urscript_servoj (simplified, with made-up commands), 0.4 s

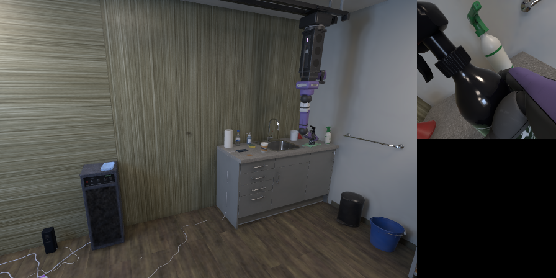R joints -22 -1 76 -6 -1 80, 488 266 98, 37 87 -32, 91 -41 -6, 93, tips 15 -19 117, 21 112 114, 4 113 118, -13 114 114, -28 109 93. Torso joints 523. Base. Camera -1919 -1750 772, 37 90 -24, 92 -38 0
servoj([-0.3836, -0.0261, 1.3185, -0.0974, -0.0233, 1.3891])
rq_move(0)
set_thumb([0.015, -0.019, 0.117])
set_index([0.021, 0.112, 0.114])
set_middle([0.004, 0.113, 0.118])
set_ring([-0.013, 0.114, 0.114])
set_little([-0.028, 0.109, 0.093])
set_torso([0.523])
set_base([0.000, 0.000, 0.0000])

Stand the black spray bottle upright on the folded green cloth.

servoj([-0.3632, -0.0410, 1.3359, -0.1167, -0.0268, 1.3836])
set_index([0.021, 0.113, 0.114])
set_middle([0.004, 0.114, 0.118])
set_ring([-0.013, 0.115, 0.114])
